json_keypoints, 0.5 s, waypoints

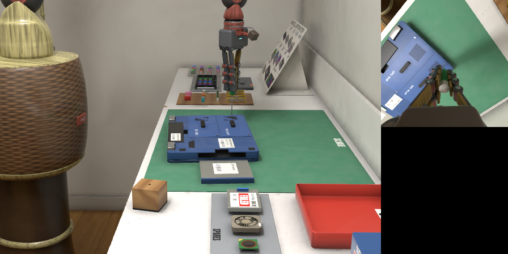R 631 224 134, -1 0 -100, 48 88 0, 13. Base. Camera 939 -1522 511, -24 93 -28, 97 25 -1
{"arm": {"points": [632.0, 224.3, 254.0, 623.5, 209.5, 134.1, 639.2, 238.5, 133.9]}, "base": [0.0, 0.0, 0.000]}

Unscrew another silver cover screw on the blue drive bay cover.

{"arm": {"points": [631.8, 223.4, 256.7, 623.6, 216.2, 136.8, 638.1, 230.0, 136.6]}}
